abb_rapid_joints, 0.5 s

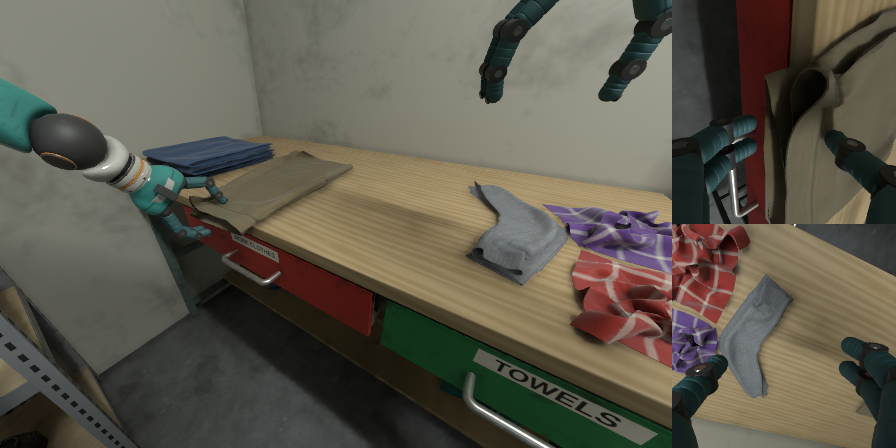R joints 96 19 -48 63 70 -103 -58, 559 33 1060, 16 7 -98, -43 91 0, 99, tips 0 -59 145, 12 58 147, -12 57 147. L joints 0 97 -34 105 -144 13 61, 403 541 813, 64 1 -77, 77 0 64, 60, tips 0 45 145, 12 -32 147, -12 -32 147. Torso joints 481. Base. Head 35 30. Camera 182 52 1060, 71 50 -50, 57 -82 0
T_ROB_R: MoveAbsJ [95.6,19.2,-47.6,62.8,69.6,-102.6,-57.7], vmax, fine, tool0;
T_ROB_R: g_MoveTo 99.3;
T_ROB_R: Set_thumb [0.0,-58.9,145.4];
T_ROB_R: Set_index [11.5,57.6,146.7];
T_ROB_R: Set_middle [-11.5,57.4,146.7];
T_ROB_L: MoveAbsJ [0.4,97.5,-34.3,104.8,-144.2,13.0,61.3], vmax, fine, tool0;
T_ROB_L: g_MoveTo 59.6;
T_ROB_L: Set_thumb [0.0,44.8,145.2];
T_ROB_L: Set_index [11.5,-31.9,146.8];
T_ROB_L: Set_middle [-11.5,-31.8,146.7];
Set_torso [480.8];
Set_base [0.0,0.0,0.0];
Set_head [34.9,30.0];

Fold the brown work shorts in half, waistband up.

T_ROB_R: g_MoveTo 99.4;
T_ROB_R: Set_thumb [0.0,-59.3,145.3];
T_ROB_R: Set_index [11.5,58.0,146.7];
T_ROB_R: Set_middle [-11.5,57.8,146.6];
T_ROB_L: MoveAbsJ [1.6,98.2,-35.1,105.0,-142.6,12.9,60.5], vmax, fine, tool0;
T_ROB_L: g_MoveTo 50.5;
T_ROB_L: Set_thumb [0.0,43.5,145.2];
T_ROB_L: Set_index [11.5,-22.6,146.8];
T_ROB_L: Set_middle [-11.5,-22.6,146.7];
Set_base [0.0,0.1,0.0];
